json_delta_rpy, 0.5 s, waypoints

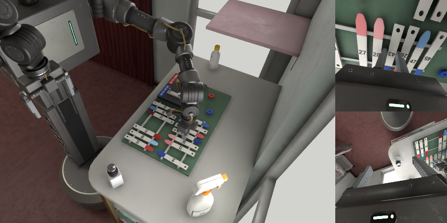R 340 -161 404, 0 0 -100, 0 100 0, 110. L 597 224 30, 0 0 -100, -15 99 0, 25. Base. Camera 909 -327 952, -39 51 -77, 78 63 2

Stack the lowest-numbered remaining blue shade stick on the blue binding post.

{"right": {"position": {"x": -0.1, "y": 0.3, "z": 0.4}}, "left": {"position": {"x": 0.1, "y": 0.2, "z": 0.6}, "rotation": {"roll": -0.2, "pitch": -0.4, "yaw": 0.6}}, "base": {"forward": 0.2, "left": 0.0, "turn_left": 0.0}}
